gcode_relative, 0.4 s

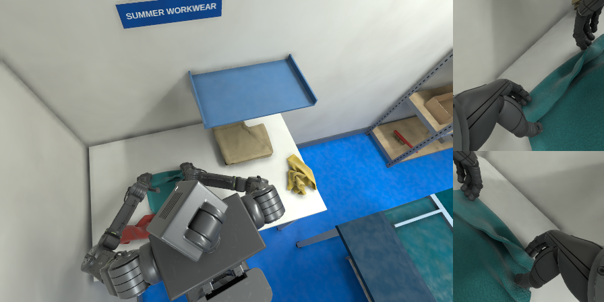R 477 -52 22, 4 7 -100, 100 -5 4, 43, tips 12 12 105, 18 67 106, 3 67 106, -11 67 102, -23 69 92. L 503 127 23, 2 -7 -100, -97 26 -4, 43, tips 13 -12 104, 18 -67 105, 3 -67 106, -10 -67 102, -23 -68 91. Base. Camera -27 23 1214, 39 -25 -88, -45 -89 6

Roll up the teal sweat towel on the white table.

T1 G91 G1 X0.8 Y-0.3 Z9.2 A0.1 B0.8 C0.0 S42.9
T2 G91 G1 X2.8 Y-0.2 Z9.0 A0.1 B0.8 C0.0 S42.4
